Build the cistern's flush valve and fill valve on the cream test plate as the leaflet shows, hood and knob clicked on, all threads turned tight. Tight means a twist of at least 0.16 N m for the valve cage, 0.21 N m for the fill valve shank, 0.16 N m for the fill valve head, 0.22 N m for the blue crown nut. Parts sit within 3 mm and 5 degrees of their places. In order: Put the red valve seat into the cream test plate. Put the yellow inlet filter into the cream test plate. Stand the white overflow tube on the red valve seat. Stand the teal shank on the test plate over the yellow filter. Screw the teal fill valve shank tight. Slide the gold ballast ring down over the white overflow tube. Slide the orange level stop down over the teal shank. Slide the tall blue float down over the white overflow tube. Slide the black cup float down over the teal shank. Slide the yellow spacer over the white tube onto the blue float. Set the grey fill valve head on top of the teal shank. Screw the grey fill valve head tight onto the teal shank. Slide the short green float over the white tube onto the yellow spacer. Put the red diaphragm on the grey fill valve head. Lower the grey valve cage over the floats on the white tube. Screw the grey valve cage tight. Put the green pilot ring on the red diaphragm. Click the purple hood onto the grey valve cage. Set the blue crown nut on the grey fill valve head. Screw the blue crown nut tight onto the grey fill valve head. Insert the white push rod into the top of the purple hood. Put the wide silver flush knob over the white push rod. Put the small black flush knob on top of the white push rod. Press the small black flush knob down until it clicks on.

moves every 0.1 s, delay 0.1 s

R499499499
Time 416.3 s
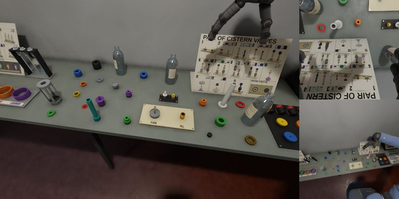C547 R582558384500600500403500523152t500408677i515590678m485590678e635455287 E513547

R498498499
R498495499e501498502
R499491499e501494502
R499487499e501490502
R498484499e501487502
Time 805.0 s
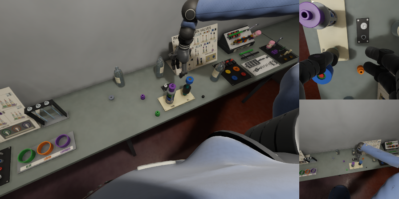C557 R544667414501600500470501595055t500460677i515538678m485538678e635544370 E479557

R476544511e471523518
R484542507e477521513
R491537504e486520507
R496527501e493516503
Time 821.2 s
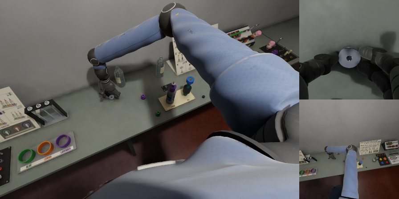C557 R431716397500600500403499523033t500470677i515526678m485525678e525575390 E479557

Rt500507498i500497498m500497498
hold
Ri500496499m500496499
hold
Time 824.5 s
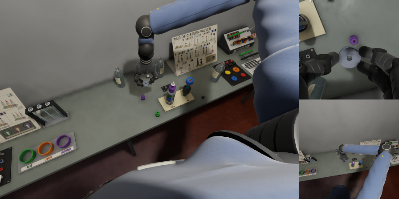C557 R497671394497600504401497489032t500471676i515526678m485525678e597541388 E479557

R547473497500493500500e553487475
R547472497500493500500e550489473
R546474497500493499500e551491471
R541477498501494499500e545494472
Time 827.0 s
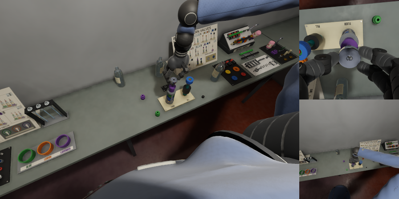C557 R536657389498600502405499470032t500471676i515526678m485525678e636533368 E479557

R499504499
R499506499
R499509498501500500500
R499512498
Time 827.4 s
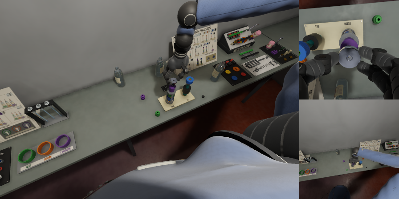C557 R536659389498600501405499470032t500471676i515526678m485525678e636534368 E479557

R499509498
R499505499
hold
R500500498
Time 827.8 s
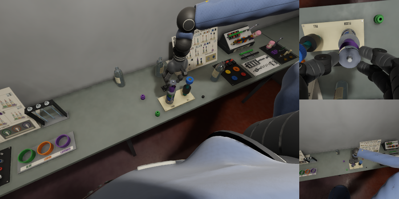C557 R536663389498600502405499470032t500471676i515526678m485525678e635537369 E479557

R500500498
hold
Rt500504499i500497499m500497499
Rt500501500i500499500m500499500
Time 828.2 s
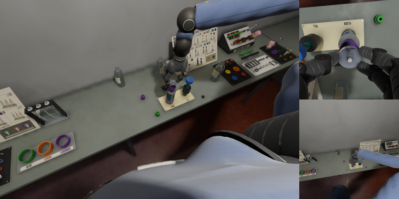C557 R536663389498600502405499470032t500471676i515526678m485525678e635537369 E479557

Rt500499500i500501500m500501500
Rt500498500i500502500m500502500
Rt500497500i500504500m500504500
Rt500496500i500505500m500504500
Rt500495500i500506500m500507500
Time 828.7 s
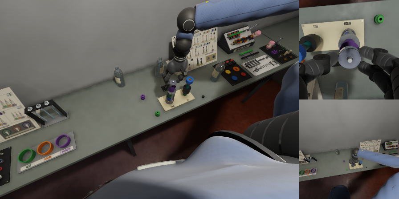C557 R536663389498600502405499470037t500469676i515528678m485528678e635537369 E479557

Rt500497500m500505500
hold
hold
hold
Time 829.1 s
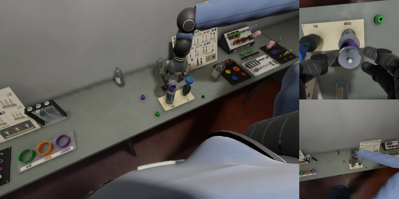C557 R536663389498600502405499470047t500464676i515534678m485534678e635537369 E479557

hold
R499494498e500496499
R499488498
R499484499
R500483499
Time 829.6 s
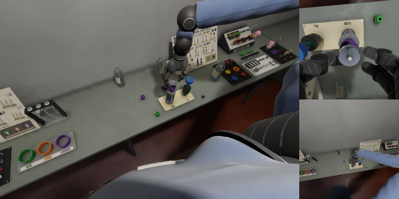C557 R536661389498600502405499470047t500464676i515534678m485534678e635535368 E479557

R500484498
R499487498
R499492499
hold
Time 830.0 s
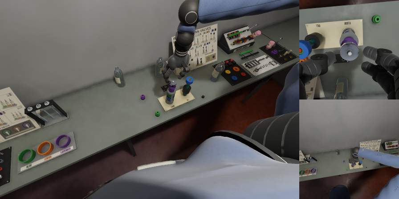C557 R536655389498600502405499470047t500464676i515534678m485534678e637533367 E479557

hold
hold
Rt500499500i500501500m500501500
Rt500491503i500509502m500509502
Rt500473506i500525505m500525505
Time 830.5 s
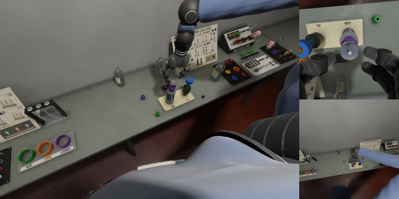C557 R536655389498600502405499470047t500464676i515534678m485534678e637533367 E479557

Rt500456503i500543503m500543503
Rt500459498i500543498m500543498
Rt500471495i500530495m500530495
Rt500486496i500515496m500515496
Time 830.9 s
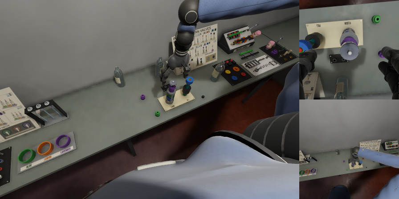C557 R536655389498600502405499470131t500422681i515575682m485576682e637533367 E479557

hold
Rt500498499
Rt500503499i500497499m500497499
R502499499500501500500t500511500i500489500m500489500
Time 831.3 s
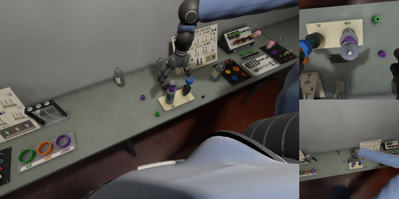C557 R536655389498600502405499470152t500409677i515590678m485590678e637533367 E479557

R506499500500502500500t500511500i500489500m500489500
R512499501500504500500t500510500i500489500m500489500
R517499501500506500500t500507499i500489499m500490499
R522500502500508500500t500506499i500489499m500490499e517503485
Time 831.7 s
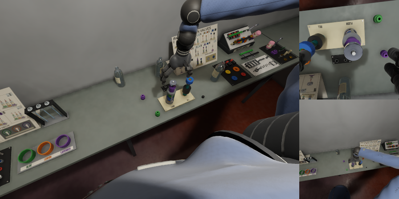C557 R539655389498600502404499473133t500421677i515577679m485577679e640534365 E479557

R524500503500509499500t500506500i500489500m500489500
R525500503500510499500t500507500i500488500m500488500
R526500503500509500500t500508500i500487500m500488500
R526502503500509500500t500508500i500488500m500488500
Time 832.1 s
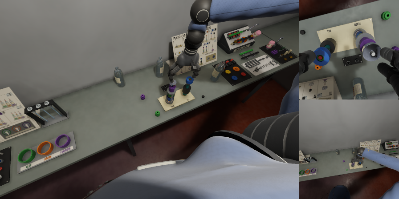C557 R550655391499600502401499487111t500429677i515562678m485563678e647535359 E479557

R526503503500509499500t500508500i500488499m500488500
R525505503500509499500t500509500i500488494m500488496
R524507503500509499500t500509500i500488489m500488490e516507484
R524508502500509500500t500510500i500487484m500487483e514505484
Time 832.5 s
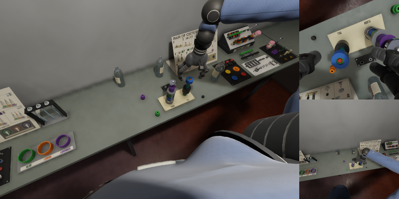C557 R561657393499600502400499500085t500440677i515546676m485548677e655538351 E479557

R524507503500509500500t500510499i500489488m500489486
R525507503500508499500t500511493i500490494m500490493
R525508502500508499500t500512487i500492498m500491498
R524508503500509500500t500512484m500495500
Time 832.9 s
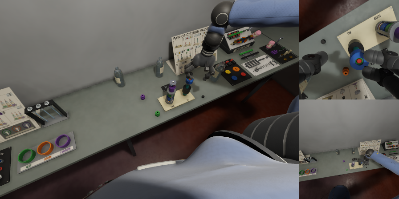C557 R572661395500600501401499514056t500453675i515531661m485532660e661541345 E479557

R524508503500509500500t500511489m500497500
R525508502500509499500t500509495i500499500
R525508503500509499500t500507499
R523508503500508500500t500498503
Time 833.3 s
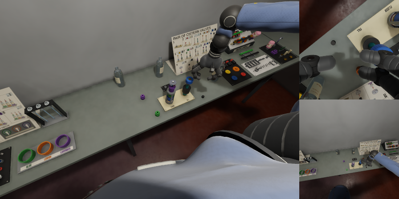C557 R584666397500600501404500527035t500468659i515526660m485526660e666544338 E479557

R522509502500508500500t500497501i500498499m500498499
R521512502500507499500t500503499i500500501m500499500
R518515502500506499500i500501500
R513519502501505500500i500501500
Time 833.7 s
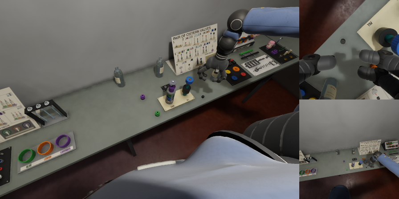C557 R594671399500600500408500538034t500469660i515525660m485525660e670547333 E479557

R509522500501504500500
R506524499
R504524499500501500500
R502524499500501500500
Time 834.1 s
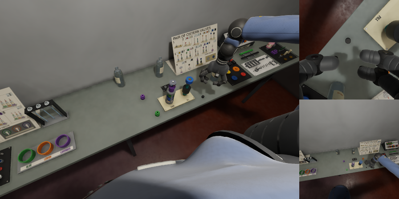C557 R599681400500600500410500544030t500473659i515526660m485525660e670549333 E479557

R501525499501501500500
R501525499
R501525499e495511506
R500525498e495512506
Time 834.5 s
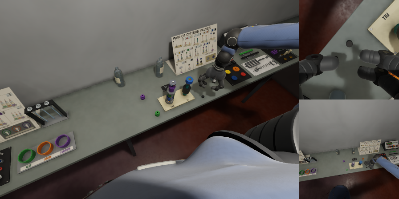C557 R600693400500600500411500545030t500473659i515526660m485525660e668552336 E479557

R499525498
R499522499
R500519498
R500512499
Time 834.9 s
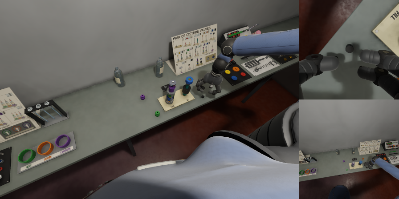C557 R600705400500600500411500545030t500473659i515526660m485525660e665556340 E479557

R500506498
R500502499
hold
hold
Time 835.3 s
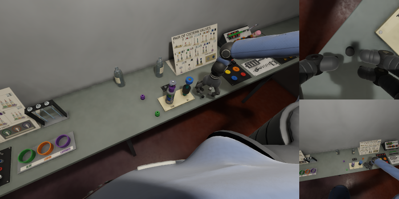C557 R600709400500600500411500545030t500473659i515526660m485525660e664557341 E479557

R499498498
R499499498
R499503499
R499508499500501500500
R499516499
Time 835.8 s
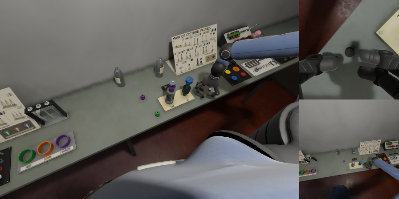C557 R600711400500600500411500545030t500473659i515526660m485525660e664558341 E479557

R498522500
R498521499500500500500
R499516499e491506510
R500509498
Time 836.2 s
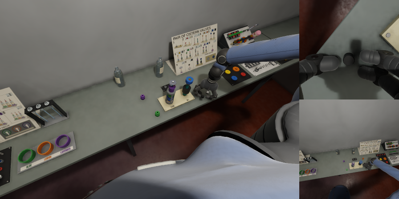C557 R600720400500600500411500546030t500473659i515526660m485525660e660561345 E479557

R499503499
R500501498m500501500
hold
Ri500500501
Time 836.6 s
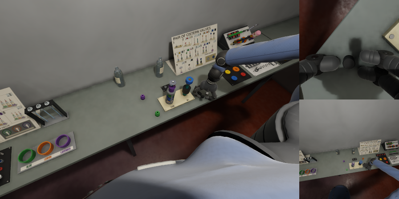C557 R600722400500600500411500546029t500473658i515526659m485525659e659562347 E479557

Rm500501501
Rt500503501i500497501m500497501
R500499499t500504501i500496501m500496501
R500498498t500504500i500495500m500496500
R500498498t500503500i500495500m500495500
Rt500503500i500495500m500495500
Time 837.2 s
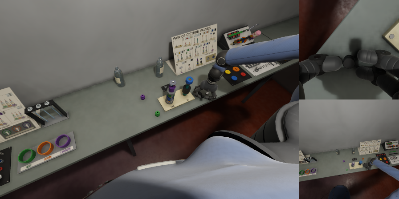C557 R600722400500600500411500546022t500477658i515521660m485521660e659561346 E479557

Rt500503500i500495500m500495500
Rt500503500i500495500m500495500
Rt500504500i500495500m500495500
Rt500504500i500495500m500495500
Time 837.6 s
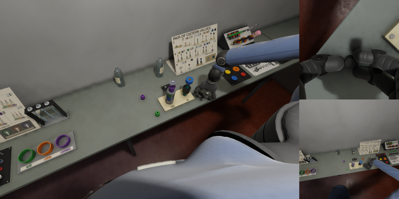C557 R600722400500600500411500546012t500481659i515515660m485515660e659561346 E479557

Rt500499500i500501500m500495500
Rt500500499i500499499m500500499
Rt500502498i500497498m500499499
Ri500498499m500501499
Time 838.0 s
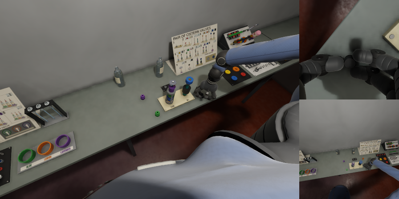C557 R600722400500600500411500546010t500481659i515515660m485513660e659561346 E479557

Rm500499499
Rm500499500
Rt500502500
hold
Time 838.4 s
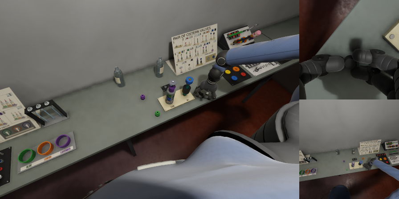C557 R600722400500600500411500546010t500482658i515514660m485513660e659561346 E479557

R500497499
R500495499
R499490499
R499485499
